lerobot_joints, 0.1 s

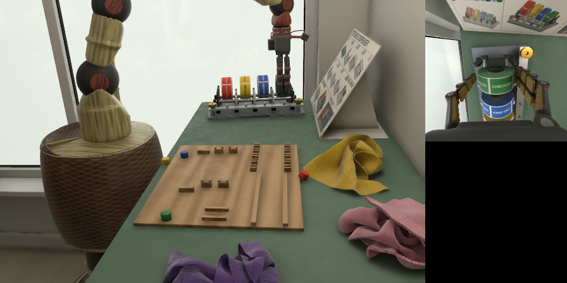R joints -33 19 24 77 0 59 -157, 564 353 92, 0 1 -100, 18 -98 -1, 100. Torso joints 91. Camera 690 -1101 450, -25 90 -36, 97 24 -7
{"j1.pos": -33.2, "j2.pos": 19.2, "j3.pos": 24.0, "j4.pos": 77.4, "j5.pos": 0.5, "j6.pos": 59.0, "j7.pos": -157.3, "grip.pos": 76, "t1.pos": 91.2}

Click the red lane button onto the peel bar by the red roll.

{"j1.pos": -33.2, "j2.pos": 18.1, "j3.pos": 22.4, "j4.pos": 76.7, "j5.pos": 0.5, "j6.pos": 62.5, "j7.pos": -157.3, "grip.pos": 76, "t1.pos": 91.3}
